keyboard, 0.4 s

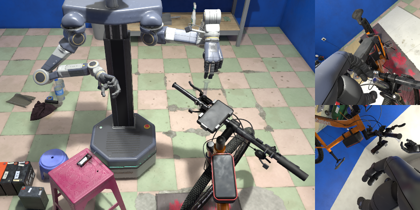R -229 952 1141, -4 -1 -100, 100 0 -4, 31, tips 15 23 124, 24 70 126, 7 70 125, -10 40 66, -21 39 59. L 230 753 1063, 0 100 0, -5 0 100, 27, tips 14 -26 124, 24 -68 125, 6 -68 126, -10 -40 66, -21 -39 60. Camera 1933, 1 66 75, 100 -2 0

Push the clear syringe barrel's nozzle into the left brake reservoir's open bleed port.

L> f8 w1 x1
